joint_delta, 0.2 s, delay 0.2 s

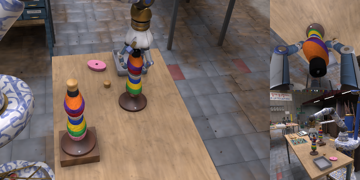R joints 35 34 23 78 -13 71 -107, 551 -181 981, -1 1 -100, -10 99 1, 59, tips 0 -37 146, 33 19 147, -32 18 146. Torso joints 484. Base. Camera 46 -844 1610, 45 59 -67, 82 -56 6

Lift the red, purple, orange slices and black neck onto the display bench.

R494480505403510614488485t500509498i488492496m511494497 B500500500
